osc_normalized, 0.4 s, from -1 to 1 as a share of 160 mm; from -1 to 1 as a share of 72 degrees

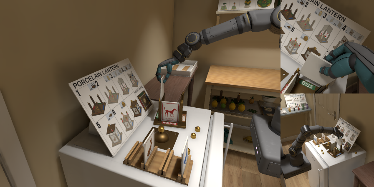R 568 -1 192, 3 35 -94, 100 6 6, 1, tips 12 32 104, 19 45 106, 4 47 105. Base. Camera 344 728 459, 39 -83 -40, -91 -41 -3

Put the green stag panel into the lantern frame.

[-0.005, 0.022, -0.047, -0.026, -0.007, 0.001, 1.00, 0.000, 0.000, 0.000, 0.000, 0.000, 0.000, 0.000, 0.000, 0.000, 0.000, 0.000, 0.000]
